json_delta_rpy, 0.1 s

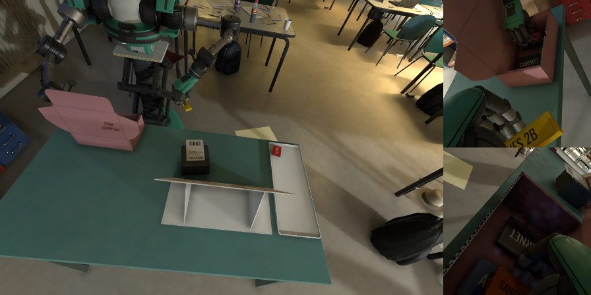R 567 -28 819, 0 0 -100, -1 100 0, 35, tips 15 18 124, 21 68 126, 4 67 125, -12 67 121, -27 64 110. L 442 338 952, 0 -1 -100, -58 82 0, 25, tips 15 -25 124, 21 -65 126, 4 -65 125, -12 -64 122, -27 -62 109. Base. Camera 1168 501 1557, -62 5 -78, -8 99 13

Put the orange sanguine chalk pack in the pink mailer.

{"right": {"position": {"x": 0.3, "y": 0.0, "z": -0.7}, "grip": 0.21, "thumb": {"thumb_x": -0.3, "thumb_y": -5.8, "thumb_z": 1.9}, "index": {"index_x": 0.4, "index_y": 2.7, "index_z": 0.6}, "middle": {"middle_x": 0.5, "middle_y": 1.3, "middle_z": 0.4}}, "left": {"grip": 0.10}}
